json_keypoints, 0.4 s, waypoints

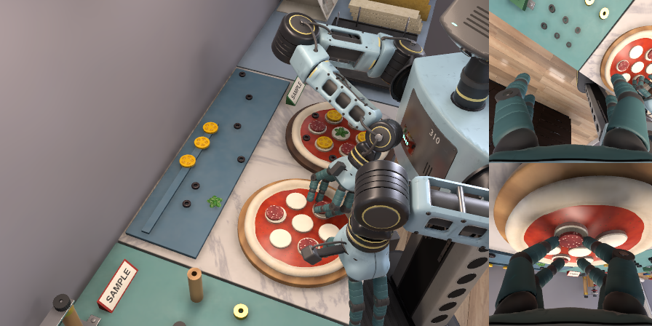R 333 3 53, 57 8 -82, -15 99 0, 31, tips 19 -23 131, 19 25 131, -19 18 129, -19 -17 129. L 417 318 266, 0 0 -100, 0 -100 0, 112, tips 19 66 131, 19 -66 131, -19 -66 131, -19 66 131. Base. Camera 676 659 964, -16 -66 -73, -98 22 2
{"right": {"points": [264.4, -7.5, 150.9, 336.6, -22.8, 52.8, 329.0, 28.0, 52.7], "thumb": [18.7, -23.0, 131.1], "index": [18.6, 24.6, 130.8], "middle": [-18.6, 18.1, 129.1], "ring": [-18.6, -17.1, 129.2]}, "left": {"points": [417.2, 318.4, 386.2, 416.9, 252.3, 266.3, 416.9, 384.0, 266.1], "thumb": [18.6, 66.1, 131.0], "index": [18.6, -66.1, 131.0], "middle": [-18.6, -66.1, 131.0], "ring": [-18.6, 66.1, 131.0]}, "base": [0.0, 0.0, 0.000]}

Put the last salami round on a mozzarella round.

{"right": {"points": [269.6, -11.0, 170.3, 342.6, -32.2, 72.3, 333.2, 30.3, 72.2], "thumb": [18.7, -31.3, 131.1], "index": [18.6, 32.7, 130.8], "middle": [-18.6, 26.6, 129.6], "ring": [-18.6, -26.2, 129.7]}, "left": {"points": [417.0, 318.2, 386.2, 416.9, 252.3, 266.2, 416.9, 384.0, 266.2]}}
